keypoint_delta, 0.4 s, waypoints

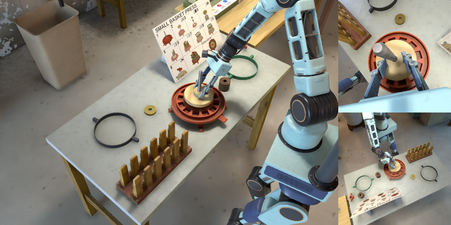R 132 1043 1033, -48 86 -17, -33 1 95, 47. Base. Camera 1176, 0 76 65, 100 1 0

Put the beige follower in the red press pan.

R500525500498500509504499491
